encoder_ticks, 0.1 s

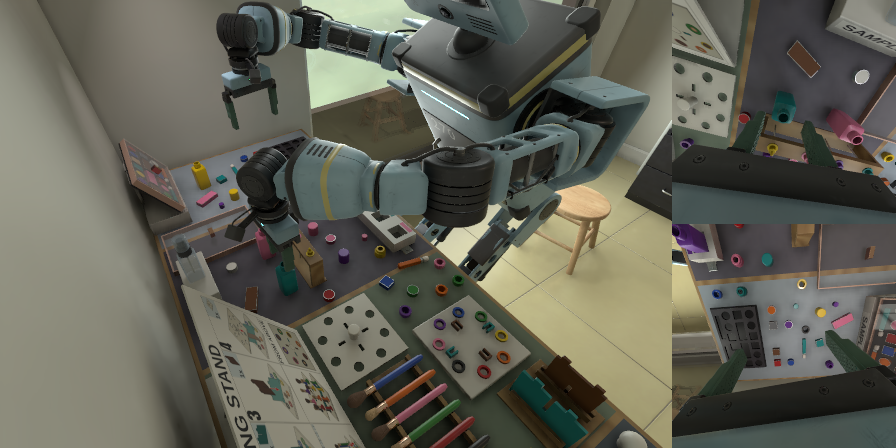R joints 135 49 -88 91 99 -102 -61, 549 -298 235, 0 0 -100, 97 25 0, 110. L joints 128 14 -103 62 -78 84 -123, 631 97 112, -1 0 -100, 18 -98 0, 52. Torso joints 345. Base. Camera 728 602 666, -30 -67 -68, -90 43 -3
3579,2600,1052,3078,3178,885,1352,110,3509,2203,877,2757,1157,3000,653,52,345,0,0,2048

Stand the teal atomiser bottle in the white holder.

3578,2600,1052,3078,3178,886,1352,110,3510,2207,859,2771,1162,2978,648,52,346,0,0,2048
